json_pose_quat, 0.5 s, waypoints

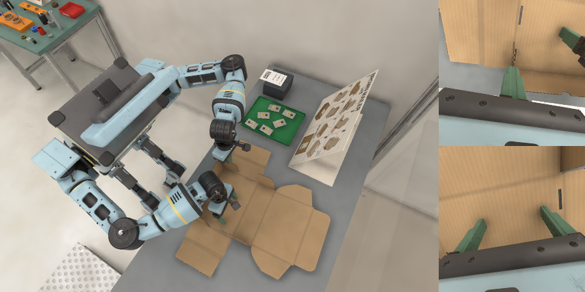R 602 -8 837, 27 4 -96, 15 -99 0, 100. L 506 144 913, 8 1 -100, 1 -100 -1, 0. Base. Camera 814 -254 1864, -34 39 -86, 82 56 -7
{"right": {"position": [0.602, -0.008, 0.837], "rotation": [0.012, -0.987, -0.075, -0.138], "gripper": 0.100}, "left": {"position": [0.506, 0.144, 0.913], "rotation": [0.004, -0.999, -0.005, -0.039], "gripper": 0.000}, "base": [0.000, 0.000, 0.000]}

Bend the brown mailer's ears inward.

{"right": {"position": [0.602, -0.008, 0.823], "rotation": [0.022, -0.989, -0.073, -0.130]}, "left": {"position": [0.531, 0.145, 0.896], "rotation": [0.005, -0.999, -0.005, -0.041]}}
